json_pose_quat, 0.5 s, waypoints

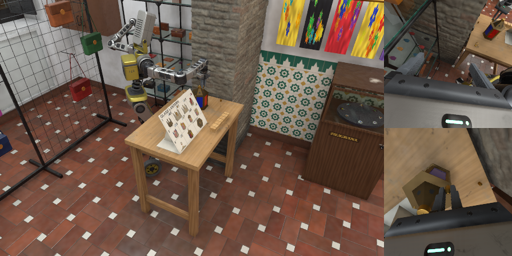R 472 -307 165, 0 0 -100, 95 32 1, 14. L 205 335 406, 66 -41 -63, -58 -81 -9, 110. Base. Camera -317 -2187 1223, 28 76 -59, 94 -35 -1
{"right": {"position": [0.472, -0.307, 0.165], "rotation": [0.001, 0.585, 0.811, 0.002], "gripper": 0.014}, "left": {"position": [0.205, 0.335, 0.406], "rotation": [0.094, 0.854, -0.294, 0.419], "gripper": 0.110}, "base": [0.000, 0.000, 0.000]}

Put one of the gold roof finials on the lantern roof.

{"right": {"position": [0.472, -0.305, 0.155], "gripper": 0.000}}
